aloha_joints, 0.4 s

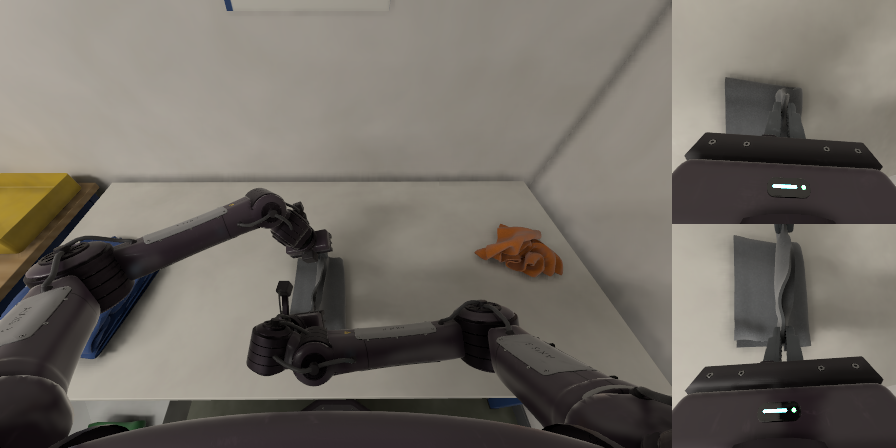R joints 39 8 -97 101 17 -108 69, 361 55 892, 55 -26 -80, 0 -95 32, 6. L joints 60 31 -79 87 -58 -24 134, 539 41 887, 26 -29 -92, 1 -95 31, 7. Torso joints 807. Base. Head 0 50. Camera 133 2 1514, 64 0 -77, 0 -100 0
[1.054, 0.544, -1.370, 1.519, -1.016, -0.421, 2.336, 0.07, 0.685, 0.145, -1.689, 1.766, 0.293, -1.889, 1.208, 0.06, 0.807, 0.000, 0.000, 0.000, -0.001, 0.872]

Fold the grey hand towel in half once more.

[0.965, 0.657, -1.352, 1.522, -0.855, -0.301, 2.202, 0.04, 0.659, -0.006, -1.716, 1.541, 0.258, -1.896, 1.200, 0.05, 0.807, 0.000, 0.000, 0.000, -0.002, 0.872]
